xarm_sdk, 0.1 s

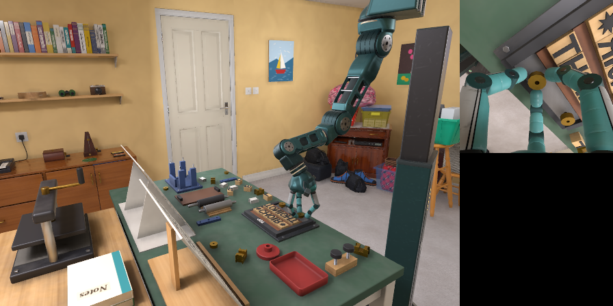R 176 394 37, 0 1 -100, 99 10 0, 29, tips 0 -23 152, 19 11 152, -20 12 152. Base. Camera -231 1276 526, 62 -74 -26, -77 -64 -3
arm.set_servo_cartesian([176.0, 393.9, 37.1, 179.9, -0.3, 95.8])
arm.set_gripper_position(167)
arm.move_thumb(0.0, -23.4, 151.7)
arm.move_index(19.0, 11.0, 151.5)
arm.move_middle(-20.0, 11.6, 151.9)
base.move(0.0, 0.0, 0.0)

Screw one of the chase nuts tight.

arm.set_servo_cartesian([176.2, 394.8, 37.0, 180.1, 0.1, 123.3])
arm.set_gripper_position(184)
arm.move_thumb(0.0, -23.3, 151.8)
arm.move_index(22.9, 12.9, 152.5)
arm.move_middle(-20.1, 12.0, 151.9)
